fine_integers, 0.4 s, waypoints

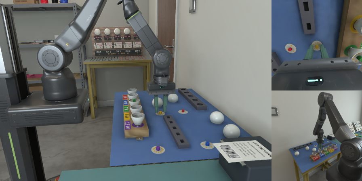R 502 -113 822, 0 0 -100, -100 1 0, 24. Base. Camera 316 -899 1148, 10 95 -29, 99 -11 -2
50230,-11270,82197,22054,-22341,-25,2390,0,0,0

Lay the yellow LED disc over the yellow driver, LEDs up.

50214,-11267,81631,22058,-22349,-15,890,-2,11,0
